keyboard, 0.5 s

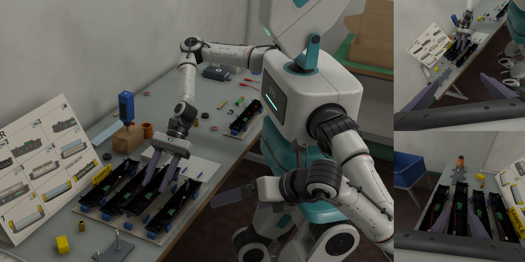R -110 942 1218, -36 64 -68, -89 -1 46, 49. L 117 722 879, -53 67 53, 84 34 41, 128. Base. Camera 1009, 1 52 86, 100 -3 0

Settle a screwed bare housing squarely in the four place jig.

R> f26 s2 x6
